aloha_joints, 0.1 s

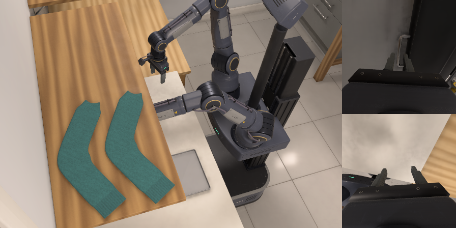R joints -25 12 -18 104 -17 68 -6, 407 -215 172, 0 1 -100, 35 -94 -1, 69. L joints -28 55 -34 53 -11 14 -70, 817 122 267, 91 0 -41, -41 -1 -91, 23. Torso joints 462. Base. Camera 724 866 1466, -20 -54 -82, -95 30 3
[-0.486, 0.964, -0.597, 0.932, -0.191, 0.237, -1.216, 0.21, -0.430, 0.208, -0.312, 1.820, -0.300, 1.179, -0.107, 0.62, 0.462, 0.000, 0.000, 0.000]

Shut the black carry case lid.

[-0.473, 0.981, -0.588, 0.901, -0.189, 0.247, -1.218, 0.21, -0.430, 0.208, -0.312, 1.820, -0.300, 1.179, -0.107, 0.62, 0.462, 0.000, 0.000, 0.000]
